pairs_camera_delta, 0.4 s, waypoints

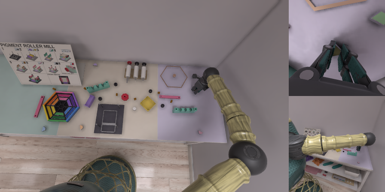R 380 -45 1082, -5 35 94, 85 -48 23, 18. Base. Camera 1000, 5 -35 -93

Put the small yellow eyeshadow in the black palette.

position x=-26 y=-15 z=-51 rotation rx=+0.0 ry=-0.1 rz=+0.0 grip=-10 | base forward=+0 left=+0 turn_left=+0.0
